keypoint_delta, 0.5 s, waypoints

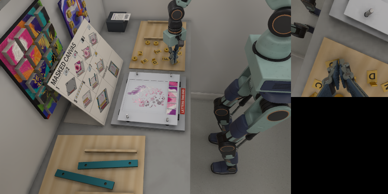R 101 765 845, 0 100 0, -86 1 -51, 3. Base. Camera 799, -5 78 62, 100 6 0

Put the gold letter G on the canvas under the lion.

R496441466495499498501499505 B500500500
